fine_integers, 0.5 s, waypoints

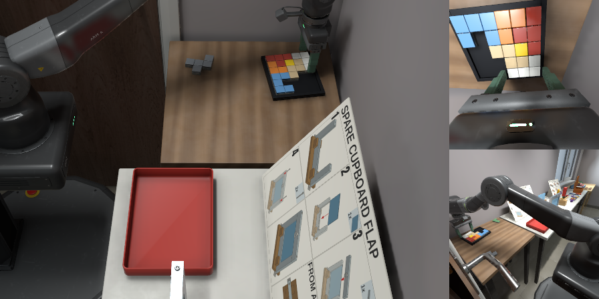R 784 238 34, 0 0 -100, -13 99 0, 77. Base. Camera 503 -879 1033, 4 63 -78, 100 -3 2
78380,23770,3443,2004,-31332,-7,7750,0,0,0

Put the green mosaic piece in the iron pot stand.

78471,15044,5703,2757,-31275,13,4143,-6,-5,0
